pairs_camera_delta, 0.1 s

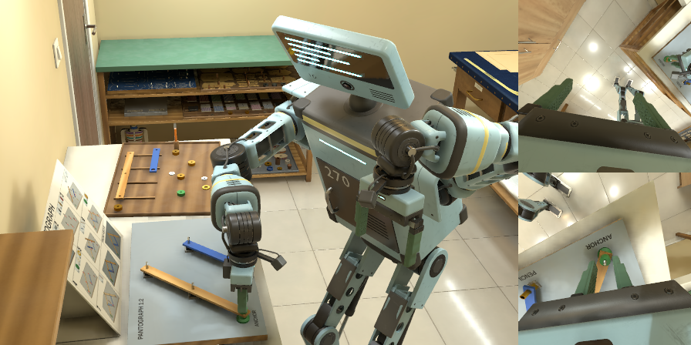R -38 304 1536, -2 88 47, -7 47 -88, 29. L 229 130 1198, -2 88 47, -61 -38 69, 110. Base. Camera 1067, 1 -88 -47

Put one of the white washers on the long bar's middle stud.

R: position x=-7 y=-30 z=+20 rotation rx=-0.1 ry=+1.1 rz=+0.1 grip=+3 | L: position x=+0 y=+0 z=+0 | base forward=+0 left=+0 turn_left=+0.0
